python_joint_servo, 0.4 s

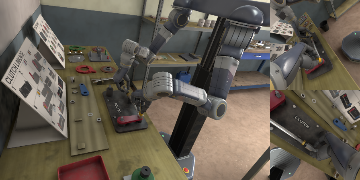R joints 10 32 -46 89 18 -102 38, 432 -45 44, -46 1 -89, 89 3 -46, 5, tips 16 32 124, 15 60 125, 7 45 63, -11 42 56, -22 41 51. L joints 42 30 -39 88 60 -106 -77, 434 181 74, 1 -3 -100, 1 100 -3, 3, tips 15 -38 124, 24 -56 125, 6 -56 125, -10 -40 66, -22 -40 59. Torso joints 659. Base. Camera 741 694 527, -38 -77 -51, -92 36 15
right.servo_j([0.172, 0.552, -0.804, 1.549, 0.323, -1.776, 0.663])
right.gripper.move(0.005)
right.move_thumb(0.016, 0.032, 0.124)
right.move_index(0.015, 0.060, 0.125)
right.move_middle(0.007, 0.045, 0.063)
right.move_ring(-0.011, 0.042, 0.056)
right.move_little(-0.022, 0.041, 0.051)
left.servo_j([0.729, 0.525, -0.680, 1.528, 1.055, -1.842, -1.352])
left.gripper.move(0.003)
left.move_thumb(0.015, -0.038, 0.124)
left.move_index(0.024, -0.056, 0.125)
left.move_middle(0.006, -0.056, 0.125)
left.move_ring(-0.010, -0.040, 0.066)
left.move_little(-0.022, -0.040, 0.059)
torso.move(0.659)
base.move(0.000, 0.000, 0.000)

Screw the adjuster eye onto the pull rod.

right.servo_j([0.164, 0.558, -0.800, 1.541, 0.329, -1.768, 0.666])
right.gripper.move(0.000)
right.move_thumb(0.018, 0.051, 0.118)
right.move_index(0.018, 0.041, 0.118)
right.move_ring(-0.011, 0.043, 0.056)
right.move_little(-0.021, 0.041, 0.051)
left.servo_j([0.728, 0.518, -0.689, 1.505, 1.038, -1.832, -1.365])
left.gripper.move(0.011)
left.move_index(0.023, -0.055, 0.126)
left.move_middle(0.007, -0.071, 0.132)
left.move_little(-0.021, -0.040, 0.059)
